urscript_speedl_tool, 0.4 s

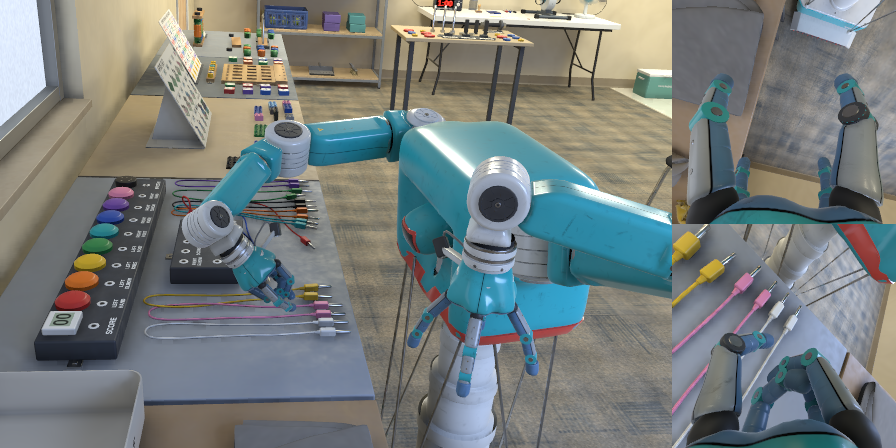R -44 657 1097, 69 72 5, 8 -1 -100, 25, tips 0 -24 122, -12 0 96, 0 15 123, 17 0 76. L 199 482 704, 0 100 0, 31 0 95, 126, tips 0 73 123, 73 0 123, 0 -73 123, -73 0 123. Base. Camera 1506, 3 41 91, 100 -6 0

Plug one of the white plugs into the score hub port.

speedl(in_tool([-0.005, 0.029, 0.048, 0.00, 0.03, 0.00]), a=5) # right
rq_move(204) # right
set_thumb([0.000, 0.000, 0.000]) # right
set_index([0.000, 0.000, 0.000]) # right
set_middle([0.000, 0.000, 0.000]) # right
set_ring([0.000, 0.000, 0.000]) # right
speedl(in_tool([0.000, 0.000, 0.000, 0.00, 0.00, 0.00]), a=5) # left
rq_move(0) # left
set_thumb([0.000, 0.000, 0.000]) # left
set_index([0.000, 0.000, 0.000]) # left
set_middle([0.000, 0.000, 0.000]) # left
set_ring([0.000, 0.000, 0.000]) # left
set_base([0.000, 0.000, 0.000])
